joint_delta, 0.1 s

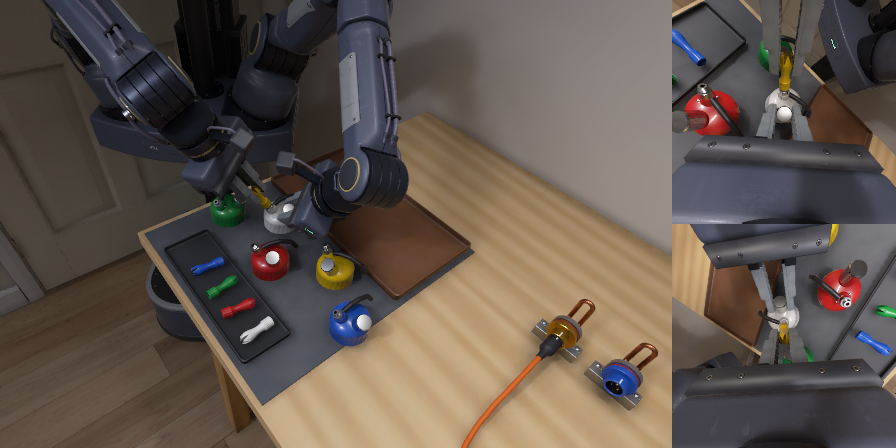R joints -33 58 5 65 9 63 149, 458 199 84, -22 45 -87, 86 -33 -39, 14. L joints 14 45 -2 70 7 96 -114, 460 255 50, -47 -51 -72, -88 31 36, 21. Torso joints 461. Camera 986 300 545, -71 5 -70, -1 100 8

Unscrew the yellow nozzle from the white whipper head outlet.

R529502554504449491267486 L499500499500499500502479
